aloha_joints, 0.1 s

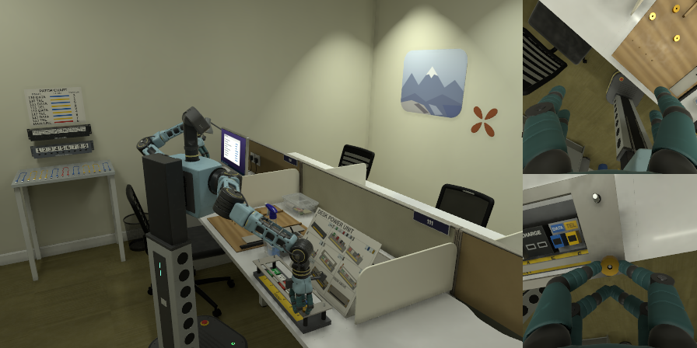R joints 81 138 -112 74 105 -65 52, -39 -710 837, -1 0 -100, -51 -86 1, 17, tips 18 -16 130, 19 17 131, -19 5 126, -19 -5 126. L joints 151 83 -114 126 -61 115 -22, 308 321 1127, 0 1 -100, 34 -94 -1, 112, tips 19 66 131, 19 -66 131, -19 -66 131, -19 66 131. Torso joints 673. Base. Camera -949 -1442 1672, 68 68 -28, 70 -71 -2
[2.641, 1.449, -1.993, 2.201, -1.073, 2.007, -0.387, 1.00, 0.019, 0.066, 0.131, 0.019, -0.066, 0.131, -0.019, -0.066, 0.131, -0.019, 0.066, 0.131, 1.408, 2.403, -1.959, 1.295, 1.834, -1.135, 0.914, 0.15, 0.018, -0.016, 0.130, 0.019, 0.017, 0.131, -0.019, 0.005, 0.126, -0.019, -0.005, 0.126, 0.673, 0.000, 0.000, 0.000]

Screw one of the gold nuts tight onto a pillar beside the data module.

[2.640, 1.449, -1.993, 2.200, -1.074, 2.007, -0.387, 1.00, 0.019, 0.066, 0.131, 0.019, -0.066, 0.131, -0.019, -0.066, 0.131, -0.019, 0.066, 0.131, 1.410, 2.401, -1.959, 1.287, 1.847, -1.138, 0.965, 0.02, 0.019, 0.011, 0.116, 0.018, -0.024, 0.103, -0.019, -0.022, 0.107, -0.019, 0.022, 0.107, 0.673, 0.000, 0.000, 0.000]
